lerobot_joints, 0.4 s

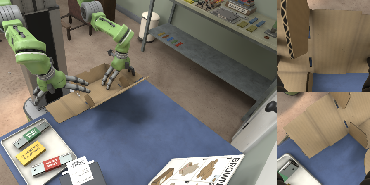R joints 9 -13 84 34 72 -140 -10, 502 -188 84, -3 31 -95, 51 82 25, 126, tips 18 -100 127, 18 99 131, -18 101 130, -18 -102 129. L joints -11 -11 63 51 45 -127 -34, 504 116 5, 2 0 -100, 1 100 0, 126, tips 18 89 137, 18 -88 138, -18 -87 138, -18 88 138. Torso joints 728. Base. Camera 1033 -434 700, -41 58 -71, 71 69 16
{"right_j1.pos": 9.1, "right_j2.pos": -13.5, "right_j3.pos": 84.5, "right_j4.pos": 33.7, "right_j5.pos": 72.4, "right_j6.pos": -139.7, "right_j7.pos": -9.8, "right_grip.pos": 100, "right_thumb_x.pos": 18.2, "right_thumb_y.pos": -100.4, "right_thumb_z.pos": 127.3, "right_index_x.pos": 18.4, "right_index_y.pos": 99.1, "right_index_z.pos": 130.7, "right_middle_x.pos": -18.4, "right_middle_y.pos": 100.7, "right_middle_z.pos": 129.6, "right_ring_x.pos": -18.4, "right_ring_y.pos": -102.5, "right_ring_z.pos": 128.7, "left_j1.pos": -10.8, "left_j2.pos": -11.1, "left_j3.pos": 63.2, "left_j4.pos": 50.6, "left_j5.pos": 45.4, "left_j6.pos": -127.4, "left_j7.pos": -34.2, "left_grip.pos": 100, "left_thumb_x.pos": 18.4, "left_thumb_y.pos": 88.5, "left_thumb_z.pos": 136.7, "left_index_x.pos": 18.4, "left_index_y.pos": -88.0, "left_index_z.pos": 137.7, "left_middle_x.pos": -18.4, "left_middle_y.pos": -87.3, "left_middle_z.pos": 138.0, "left_ring_x.pos": -18.4, "left_ring_y.pos": 88.2, "left_ring_z.pos": 137.7, "t1.pos": 728.2, "forward.pos": 0.0, "left.pos": 0.0, "turn_left.pos": 0.0}

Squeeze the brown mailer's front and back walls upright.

{"right_j1.pos": 18.4, "right_j2.pos": -0.2, "right_j3.pos": 78.5, "right_j4.pos": 13.8, "right_j5.pos": 86.1, "right_j6.pos": -137.8, "right_j7.pos": 5.3, "right_grip.pos": 100, "right_thumb_x.pos": 18.2, "right_thumb_y.pos": -100.7, "right_thumb_z.pos": 126.9, "right_index_x.pos": 18.4, "right_index_y.pos": 102.0, "right_index_z.pos": 128.1, "right_middle_x.pos": -18.4, "right_middle_y.pos": 102.1, "right_middle_z.pos": 128.4, "right_ring_x.pos": -18.4, "right_ring_y.pos": -102.7, "right_ring_z.pos": 128.5, "left_j1.pos": -10.9, "left_j2.pos": -10.9, "left_j3.pos": 62.4, "left_j4.pos": 50.1, "left_j5.pos": 44.6, "left_j6.pos": -126.5, "left_j7.pos": -34.4, "left_grip.pos": 100, "left_thumb_x.pos": 18.5, "left_thumb_y.pos": 86.2, "left_thumb_z.pos": 138.0, "left_index_x.pos": 18.4, "left_index_y.pos": -83.0, "left_index_z.pos": 140.6, "left_middle_x.pos": -18.4, "left_middle_y.pos": -82.2, "left_middle_z.pos": 140.7, "left_ring_x.pos": -18.4, "left_ring_y.pos": 83.0, "left_ring_z.pos": 140.7, "t1.pos": 726.5, "forward.pos": 0.0, "left.pos": 0.1, "turn_left.pos": 0.0}
